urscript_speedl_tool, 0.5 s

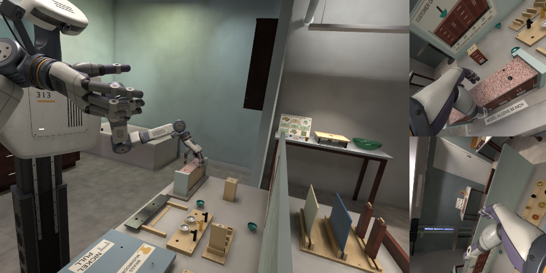R -146 14 440, 88 -12 46, 46 43 -78, 96, tips 15 -12 123, 21 106 124, 4 106 125, -13 107 122, -28 104 102. L -18 443 1139, 1 100 3, -94 0 33, 74, tips 15 -2 125, 24 -92 126, 6 -92 126, -10 -40 66, -22 -40 59. Base. Camera 579, 3 24 97, 99 -11 0

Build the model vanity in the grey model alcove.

speedl(in_tool([0.000, 0.000, 0.000, 0.00, 0.00, 0.00]), a=5) # right
rq_move(0) # right
set_thumb([0.000, 0.000, 0.000]) # right
set_index([0.000, 0.000, 0.000]) # right
set_middle([0.000, 0.000, 0.000]) # right
set_ring([0.000, 0.000, 0.000]) # right
set_little([0.000, 0.000, 0.000]) # right
speedl(in_tool([0.080, -0.128, -0.056, 0.00, 0.14, -0.43]), a=5) # left
rq_move(106) # left
set_thumb([0.000, -0.018, 0.000]) # left
set_index([0.000, 0.019, 0.000]) # left
set_middle([0.000, 0.020, 0.000]) # left
set_ring([0.000, -0.002, 0.000]) # left
set_little([0.002, 0.002, 0.001]) # left
set_base([0.000, 0.000, 0.000])
